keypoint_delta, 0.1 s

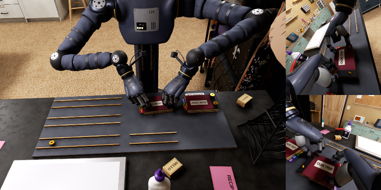R -6 678 696, 44 90 -1, 15 -9 -98, 47, tips 15 16 124, 24 78 125, 6 78 125, -10 40 66, -21 39 59. L 97 679 687, 0 100 0, 81 0 59, 8, tips 16 -36 123, 25 -60 125, 5 -58 124, -10 -40 62, -21 -39 56. Base. Camera 1491, -2 68 74, 100 4 0

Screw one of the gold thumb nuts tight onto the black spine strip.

R500511501498502504499500493t491494500i500500500m500500500r500500500l501500500 L500500498496501490503501510t502473488i496515494m501513494r500500499l501500499
